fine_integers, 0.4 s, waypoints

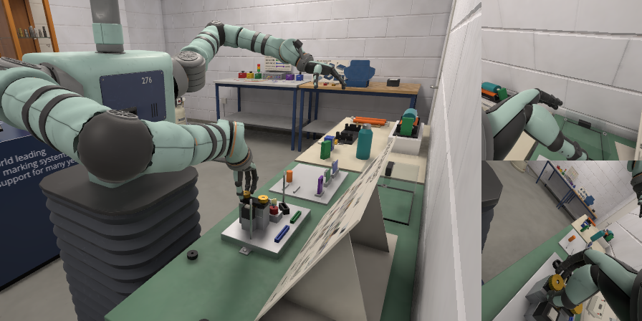R 319 115 106, 0 0 -100, -3 100 0, 30, tips 13 18 104, 20 60 105, 5 60 105. L 408 513 340, 49 -59 -64, -77 -64 0, 81, tips 13 9 104, 18 -86 105, 4 -88 105. Base. Camera 682 -500 469, -49 80 -36, 86 52 -2
31902,11464,10611,-549,31389,27,3015,1264,1753,10401,2010,6027,10513,515,6029,10480,40794,51283,34033,23175,-10891,10851,8060,1298,856,10351,1788,-8587,10534,361,-8765,10518,0,0,0

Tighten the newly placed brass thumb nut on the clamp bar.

31885,11455,10619,-551,31389,24,2013,1285,2188,10399,2008,5494,10512,513,5432,10480,40801,51280,34033,23179,-10903,10858,8060,1288,857,10348,1791,-8752,10537,366,-8728,10512,-3,-5,1
